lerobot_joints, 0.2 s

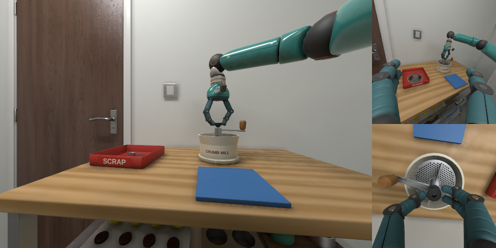R joints 122 78 -84 75 -75 97 136, 577 -367 150, 0 0 -100, 38 93 0, 30, tips 0 -24 145, 12 23 146, -12 24 146. L joints 46 58 29 131 -76 61 -90, 440 180 318, 48 -87 -7, -87 -49 8, 126, tips 0 75 145, 12 -74 147, -12 -74 147. Torso joints 394. Base. Head -25 0. Camera 178 -38 142, 91 -42 0, -42 -91 0
{"right_j1.pos": 121.9, "right_j2.pos": 78.0, "right_j3.pos": -84.4, "right_j4.pos": 74.8, "right_j5.pos": -75.2, "right_j6.pos": 96.9, "right_j7.pos": 136.2, "right_grip.pos": 24, "right_thumb_x.pos": 0.0, "right_thumb_y.pos": -23.9, "right_thumb_z.pos": 145.1, "right_index_x.pos": 11.5, "right_index_y.pos": 22.5, "right_index_z.pos": 145.8, "right_middle_x.pos": -11.5, "right_middle_y.pos": 23.7, "right_middle_z.pos": 145.6, "left_j1.pos": 45.7, "left_j2.pos": 58.0, "left_j3.pos": 28.7, "left_j4.pos": 131.1, "left_j5.pos": -76.4, "left_j6.pos": 61.1, "left_j7.pos": -89.7, "left_grip.pos": 100, "left_thumb_x.pos": 0.0, "left_thumb_y.pos": 75.1, "left_thumb_z.pos": 145.4, "left_index_x.pos": 11.5, "left_index_y.pos": -74.1, "left_index_z.pos": 146.5, "left_middle_x.pos": -11.5, "left_middle_y.pos": -74.1, "left_middle_z.pos": 146.5, "t1.pos": 393.8, "forward.pos": 0.0, "left.pos": 0.0, "turn_left.pos": 0.0, "pan.pos": -25.0, "tilt.pos": 0.1}

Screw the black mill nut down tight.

{"right_j1.pos": 120.3, "right_j2.pos": 77.9, "right_j3.pos": -81.9, "right_j4.pos": 74.7, "right_j5.pos": -76.2, "right_j6.pos": 97.6, "right_j7.pos": 108.9, "right_grip.pos": 27, "right_thumb_x.pos": 0.0, "right_thumb_y.pos": -25.7, "right_thumb_z.pos": 145.5, "right_index_x.pos": 11.5, "right_index_y.pos": 25.1, "right_index_z.pos": 146.3, "right_middle_x.pos": -11.5, "right_middle_y.pos": 24.7, "right_middle_z.pos": 146.6, "left_j1.pos": 45.7, "left_j2.pos": 58.0, "left_j3.pos": 28.7, "left_j4.pos": 131.1, "left_j5.pos": -76.3, "left_j6.pos": 61.1, "left_j7.pos": -89.7, "left_grip.pos": 100, "left_thumb_x.pos": 0.0, "left_thumb_y.pos": 75.2, "left_thumb_z.pos": 145.4, "left_index_x.pos": 11.5, "left_index_y.pos": -74.1, "left_index_z.pos": 146.5, "left_middle_x.pos": -11.5, "left_middle_y.pos": -74.1, "left_middle_z.pos": 146.5, "t1.pos": 393.7, "forward.pos": -0.1, "left.pos": 0.0, "turn_left.pos": 0.0, "pan.pos": -25.0, "tilt.pos": 0.0}
